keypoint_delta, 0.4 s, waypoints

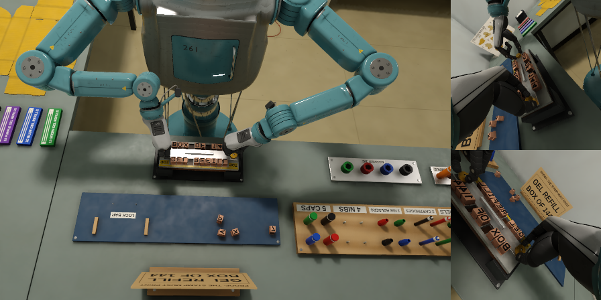R -98 932 468, 0 100 0, 27 0 -96, 9, tips 14 30 124, 16 63 125, 7 45 63. L 118 930 472, 0 100 0, 98 0 17, 6, tips 19 -33 124, 15 -62 124, 7 -45 63. Base. Camera 1017, 9 89 46, 100 -10 0

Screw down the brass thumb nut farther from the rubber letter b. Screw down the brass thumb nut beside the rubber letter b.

R502500500508500491486500507t500502500i500498500m500500500 L500501499495500494506500505t499498500i500502500m500500501 B500500500
